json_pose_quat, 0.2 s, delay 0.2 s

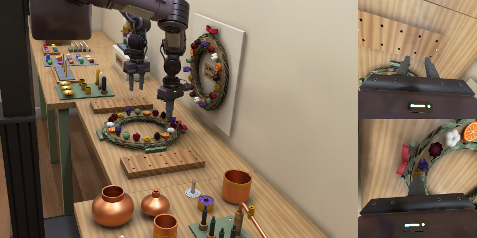R 461 25 60, 0 0 -100, -89 -45 -1, 0. L 385 257 101, 0 0 -100, 98 19 0, 38. Base. Camera -73 -1307 664, 37 84 -40, 93 -37 7
{"right": {"position": [0.461, 0.025, 0.060], "rotation": [0.003, -0.853, 0.522, 0.000], "gripper": 0.000}, "left": {"position": [0.385, 0.257, 0.101], "rotation": [0.001, 0.636, 0.771, 0.000], "gripper": 0.038}, "base": [0.000, 0.000, 0.000]}

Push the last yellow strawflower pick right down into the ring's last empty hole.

{"right": {"position": [0.461, 0.025, 0.051]}}
